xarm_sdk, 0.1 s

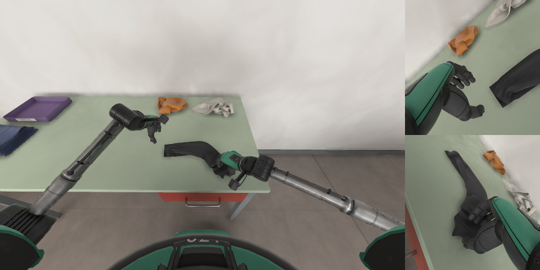R 391 -98 827, 8 8 -99, 79 60 11, 37, tips 15 21 124, 21 73 125, 4 73 125, -13 74 122, -27 76 109. L 500 206 938, -1 0 -100, -100 0 1, 52, tips 15 -13 124, 21 -80 125, 4 -81 125, -13 -81 121, -28 -83 110. Base. Head 0 46. Camera 100 0 1389, 66 0 -75, 0 -100 0
right.set_servo_cartesian([391.2, -98.4, 827.3, 173.5, -0.6, 126.9])
right.set_gripper_position(329)
right.move_thumb(15.3, 20.8, 124.2)
right.move_index(20.7, 72.8, 125.1)
right.move_middle(4.2, 73.0, 125.0)
right.move_ring(-12.5, 73.6, 121.5)
right.move_little(-27.1, 76.0, 108.8)
left.set_servo_cartesian([500.1, 206.0, 938.2, 179.5, 0.2, -90.0])
left.set_gripper_position(464)
left.move_thumb(15.3, -12.9, 124.2)
left.move_index(20.9, -80.1, 125.0)
left.move_middle(4.0, -80.7, 124.9)
left.move_ring(-12.8, -80.6, 121.4)
left.move_little(-27.7, -83.3, 109.6)
base.move(0.0, 0.0, 0.0)
head.move(-0.1, 45.8)

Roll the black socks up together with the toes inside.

right.set_servo_cartesian([392.0, -97.7, 820.9, 174.9, -0.4, 126.9])
right.set_gripper_position(328)
right.move_thumb(15.4, 20.5, 124.3)
right.move_index(20.7, 72.0, 125.5)
right.move_middle(4.2, 72.9, 125.0)
right.move_ring(-12.6, 73.5, 121.5)
right.move_little(-27.0, 75.8, 108.8)
left.move_thumb(15.3, -12.3, 124.3)
left.move_index(20.9, -80.5, 124.7)
left.move_middle(4.1, -80.8, 124.9)
left.move_ring(-13.4, -80.5, 121.5)
left.move_little(-27.6, -83.2, 109.7)
base.move(0.2, -0.2, 0.0)
head.move(0.0, 45.8)
